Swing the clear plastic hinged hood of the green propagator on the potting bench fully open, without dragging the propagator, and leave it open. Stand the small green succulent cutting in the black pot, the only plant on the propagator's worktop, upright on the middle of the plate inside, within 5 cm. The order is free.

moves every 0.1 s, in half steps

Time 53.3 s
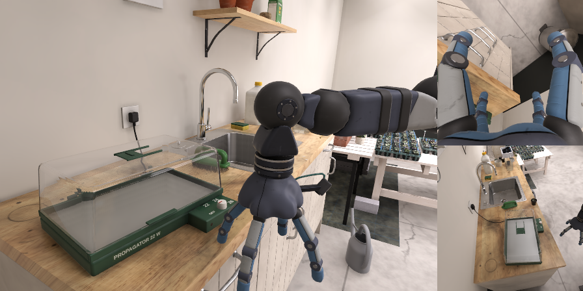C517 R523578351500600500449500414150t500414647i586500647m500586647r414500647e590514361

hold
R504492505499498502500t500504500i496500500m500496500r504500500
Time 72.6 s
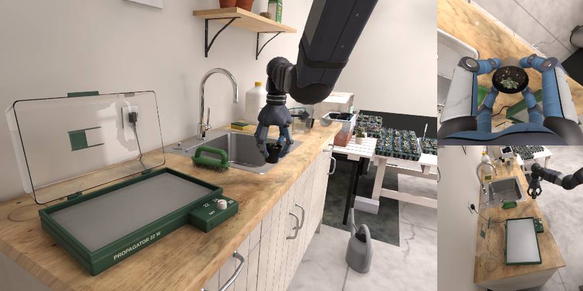C517 R545567462500600500432500426047t500468647i533500646m500531647r470500646e548509395

R442494496500486500500
R416492490500480500500r507501498
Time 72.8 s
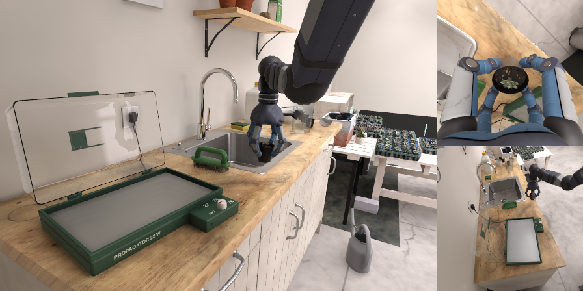C517 R537566462500600500437500422047t500468647i533500646m500531647r470500646e545509395

R404492486500476500500
R395494479500474500500
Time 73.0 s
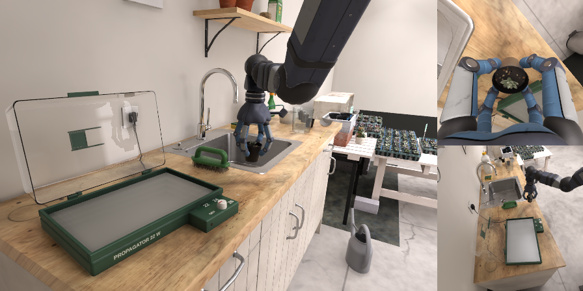C517 R529565461500600500443500418047t500468647i533500646m500531647r469500646e541509395

R396494474500474500500
R399496467499474502500
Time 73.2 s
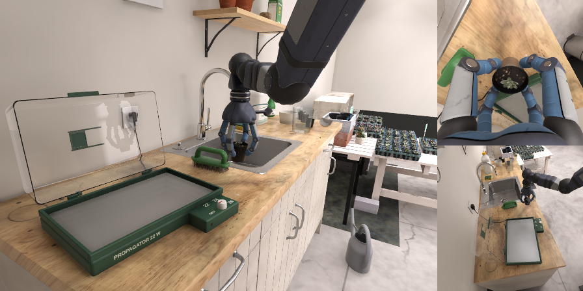C517 R514565457501600500454501411047t500468647i533500646m500531647r469500646e536509393

R399498464499474502500
R401500458499474502500
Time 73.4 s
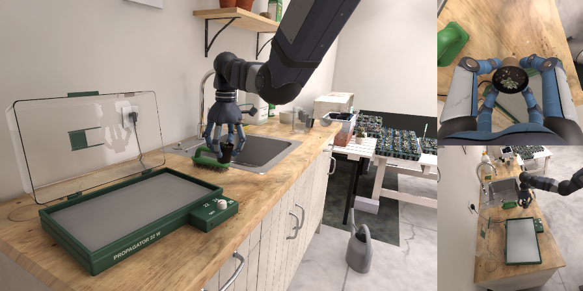C517 R504565453500600500463500407047t500468647i533500646m500531647r469500646e531509392

R404500453500474500500
R408500449500474500500
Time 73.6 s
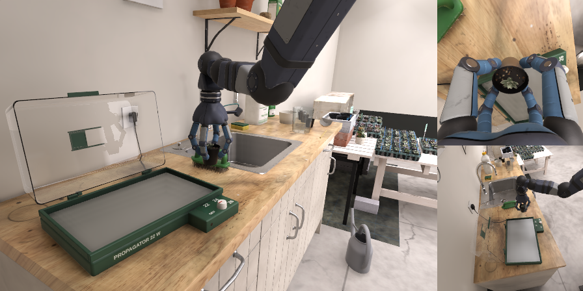C517 R493565447501600500472500404047t500468647i533500646m500531647r469500646e527509390

R409502444499474502500
R411504441499474502500
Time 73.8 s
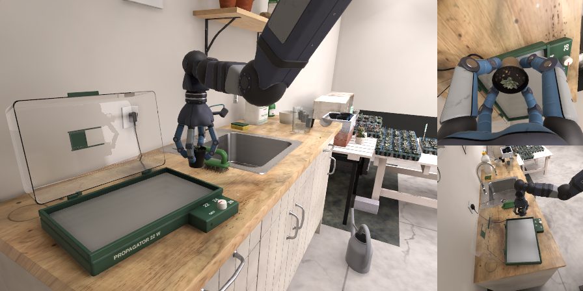C517 R483565441500600500481500402047t500468647i533500646m500531647r469500646e522509387

R415504436500474500500
R419506432500474500500
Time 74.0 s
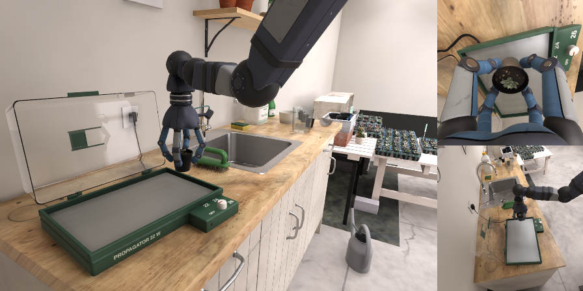C517 R474565434501600500491500400047t500468647i533500646m500531647r469500646e519509384

R423508427499474502500
R427510425499474502500
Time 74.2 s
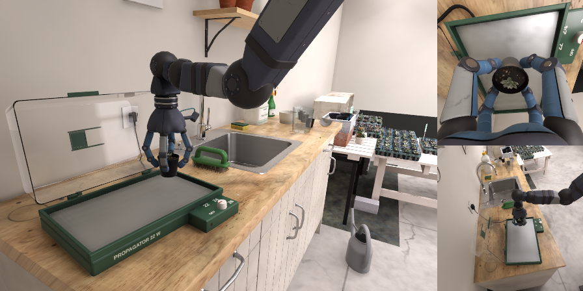C517 R466567426500600500501500400047t500468647i533500646m500531647r469500646e515509380

R431514423499474502500
R440524428500476500500
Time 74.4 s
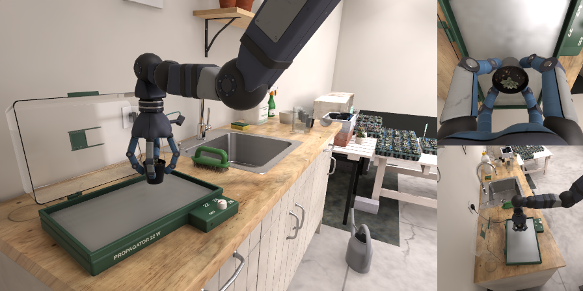C517 R461568420500600500508500400047t500468647i533500646m500531647r469500646e512510377

R451534436500480500500
R471538459499488502500
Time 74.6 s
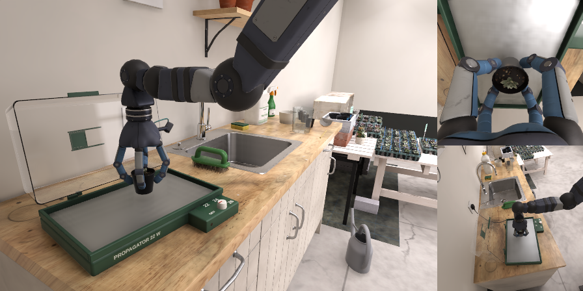C517 R454573411501600500518500402047t500468647i533500646m500531647r469500646e510510374

R488536480500494503500
R496530495
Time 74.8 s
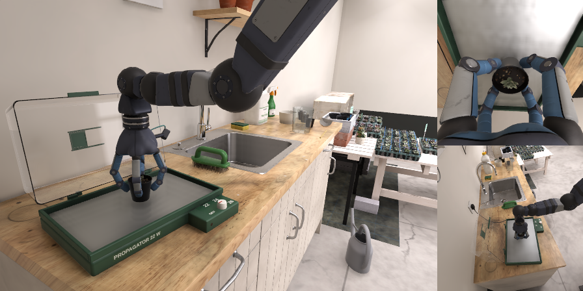C517 R454576410500600500519500402047t500468647i533500646m500531647r469500646e509510372

R498522499
R499510502500500500500
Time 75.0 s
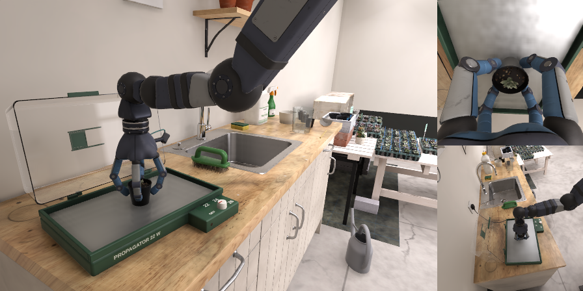C517 R453578410500600500519500402047t500468647i533500646m500531647r469500646e509510372

R500502500
hold
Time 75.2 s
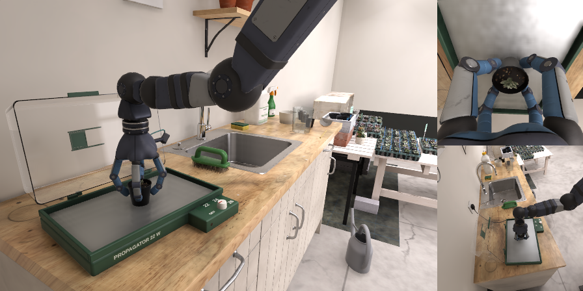C517 R453578410500600500519500402049t500467647i534500647m500532647r469500647e509510373

hold
Rt500503499i496500499m500495499r503501499
Rt500499500i499500500m500499500r501500500
Ri501500500m500501500r499500500
Rt500499500
Rt500499500i501500500m500501500r499500500
Rt500499500i501500500m500501500r499500500
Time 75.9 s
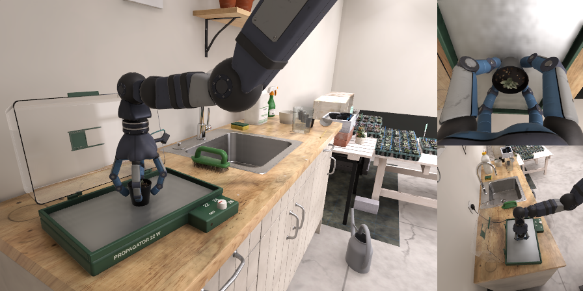C517 R453578410500600500519500402050t500467647i534500647m500533647r468500647e509510372

Rt500495500i505500500m500505500r495500500
Rt500492500i508500500m500509500r491500500
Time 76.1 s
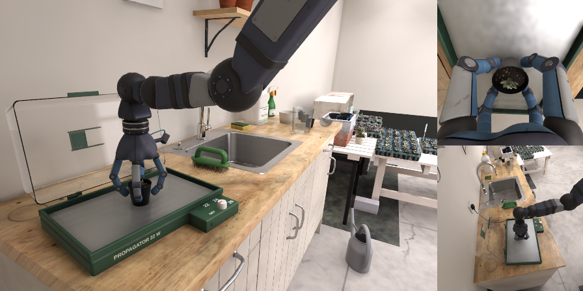C517 R453578410500600500519500402053t500465647i536500647m500534647r467500647e509510372

Rt500491500i510500500m500510500r489500500
Ri506500500
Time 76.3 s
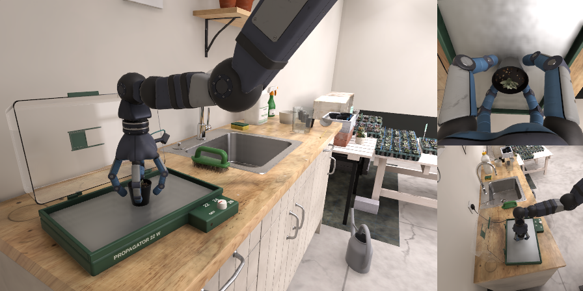C517 R453579410500600500519500402065t500459647i541500647m500540647r461500647e509510372

hold
hold
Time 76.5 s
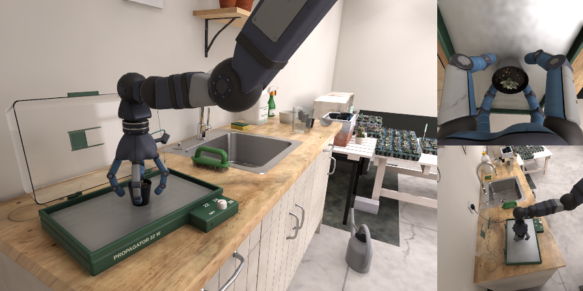C517 R453578410500600500519500402071t500456647i544500647m500543647r457500647e509510372

R500490500t500498500i502500500m500503500r497500500
R500470500t500494500i506500500m500506500r494500500
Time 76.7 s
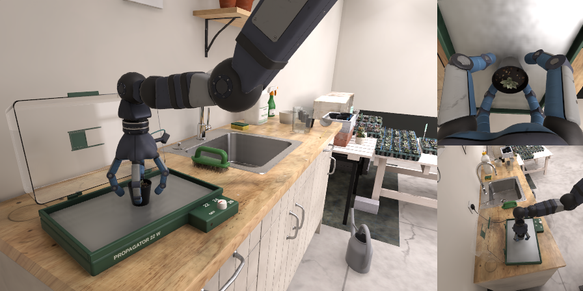C517 R453578410500600500519500402072t500456647i544500647m500544647r456500647e509510372

R504448498t500491500i509500500m500509500r491500500
R509428495502500501500t500489500i511500500m500511500r489500500
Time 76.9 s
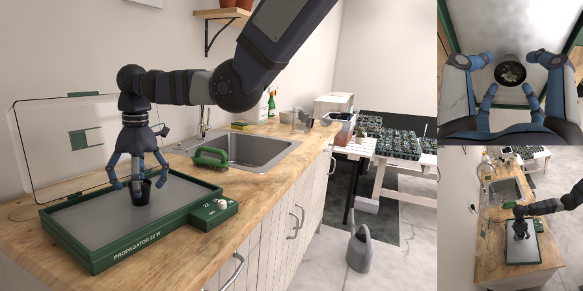C517 R454572410500600500519500402081t500451647i548500647m500548647r452500647e510510372

R516420489505500506500t500489500i512500500m500512500r488500500
R525422484512500517500t500492500
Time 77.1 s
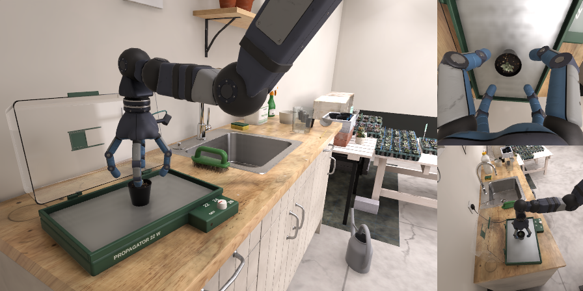C517 R454566409498600501519502402091t500446647i553500647m500553647r447500647e512512371

R534432476516500525500
R541442471518500526500
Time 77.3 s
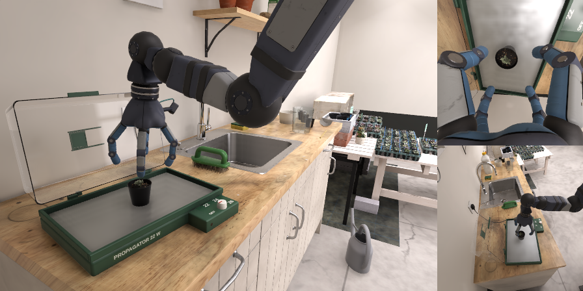C517 R458556407488599508518511402103t500440647i559500647m500559647r440500647e518516366

R545450469518500526500
R551458467516500525500
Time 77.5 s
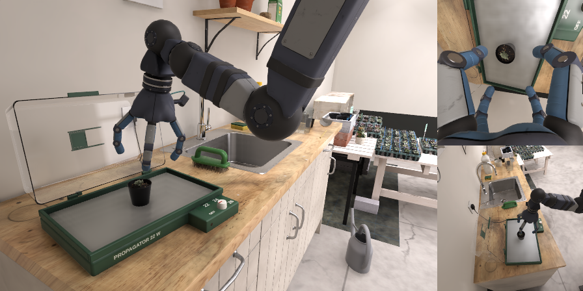C517 R461551404481597513517517403104t500440647i560500647m500560647r440500647e526520361

R551466467514500521500
R545472469511500516500
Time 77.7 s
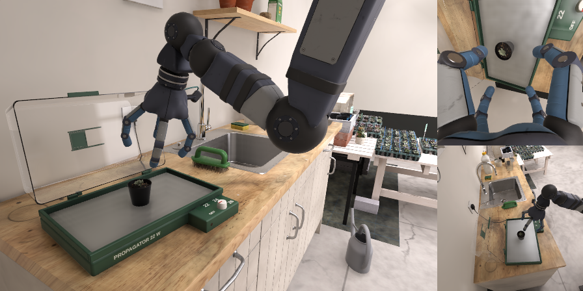C517 R467547401472594519515524404104t500440647i560500647m500560647r440500647e534523356

R530482478507500511500
R513492490
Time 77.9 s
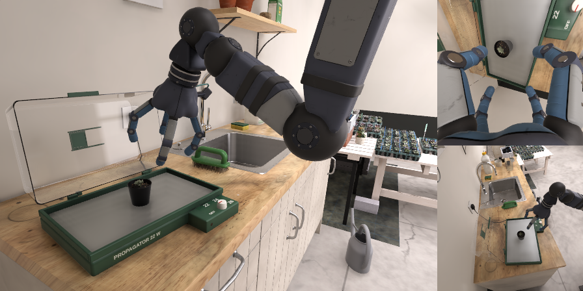C517 R472544397466591523514529405104t500440647i560500647m500560647r440500647e539524352

hold
R499500502
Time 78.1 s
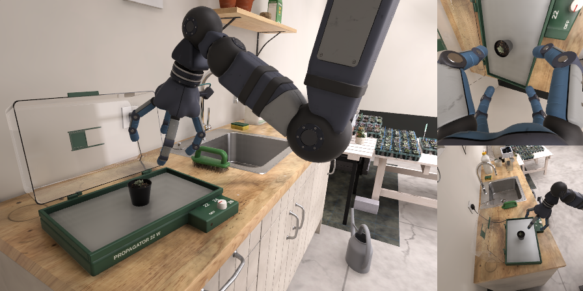C517 R472543397466591523514529405104t500440647i560500647m500560647r440500647e539524352

hold
hold
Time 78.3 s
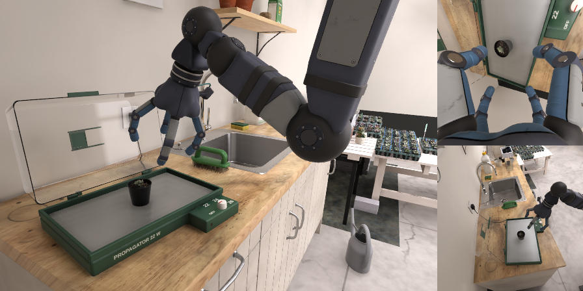C517 R472543397466591523514529405104t500440647i560500647m500560647r440500647e539524352

hold
hold
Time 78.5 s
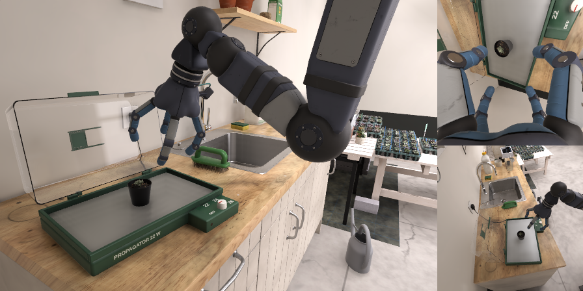C517 R472544397466591523514529405104t500440647i560500647m500560647r440500647e539524352

hold
hold
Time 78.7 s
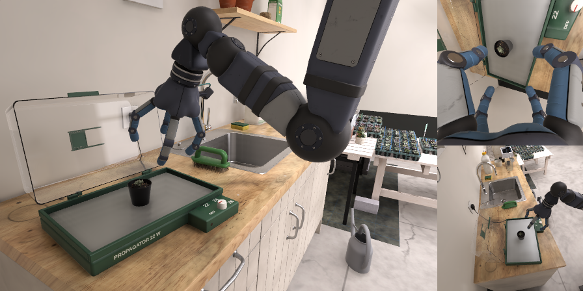C517 R472544397466591523514529405104t500440647i560500647m500560647r440500647e539524352

hold
hold
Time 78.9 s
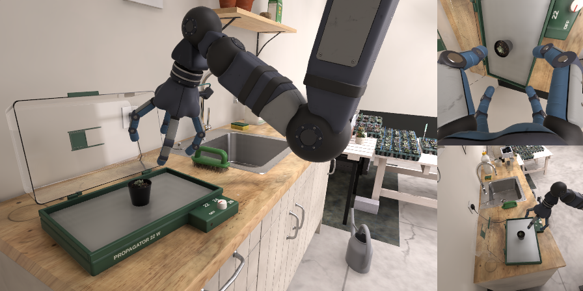C517 R472544397466591523514529405104t500440647i560500647m500560647r440500647e539524352

done
